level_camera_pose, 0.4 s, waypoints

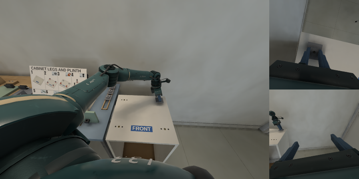R 474 266 -137, 33 12 94, 89 -38 -26, 110. L 194 494 500, 32 95 -2, -6 0 -100, 27. Base. Head 33 39. Camera 1248, 0 63 78, 100 0 0
R619566216533512594589462474110 L549624375532595498494500400027 B500500500 E500500

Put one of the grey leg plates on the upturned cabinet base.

L548627375532595498494500400000
